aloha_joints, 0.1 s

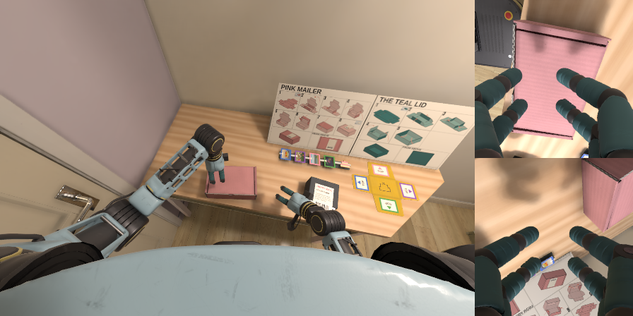R joints -41 13 -4 119 22 -37 -62, 337 -191 101, 61 27 -75, 27 82 51, 29, tips 19 -22 131, 19 23 131, -19 23 131, -19 -22 131. L joints 21 13 -42 94 25 -101 -130, 415 80 146, -1 -1 -100, 99 13 -1, 33, tips 19 10 131, 19 -39 131, -19 -37 131, -19 10 131. Torso joints 872. Base. Head 0 60. Camera 116 0 775, 50 0 -87, 0 -100 0
[0.371, 0.225, -0.735, 1.636, 0.431, -1.764, -2.263, 0.29, 0.019, 0.010, 0.131, 0.019, -0.039, 0.131, -0.019, -0.037, 0.131, -0.019, 0.010, 0.131, -0.714, 0.232, -0.070, 2.083, 0.390, -0.654, -1.084, 0.26, 0.019, -0.022, 0.131, 0.019, 0.023, 0.131, -0.019, 0.023, 0.131, -0.019, -0.022, 0.131, 0.872, 0.000, 0.000, 0.000, 0.000, 1.046]

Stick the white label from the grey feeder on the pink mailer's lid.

[0.364, 0.224, -0.717, 1.638, 0.415, -1.774, -2.269, 0.25, 0.019, 0.010, 0.131, 0.019, -0.034, 0.131, -0.019, -0.032, 0.131, -0.019, 0.010, 0.131, -0.976, 0.101, 0.029, 1.998, 0.575, -0.066, -0.920, 0.26, 0.019, -0.023, 0.131, 0.019, 0.023, 0.131, -0.019, 0.023, 0.131, -0.019, -0.023, 0.131, 0.872, 0.000, 0.000, 0.000, 0.000, 1.045]
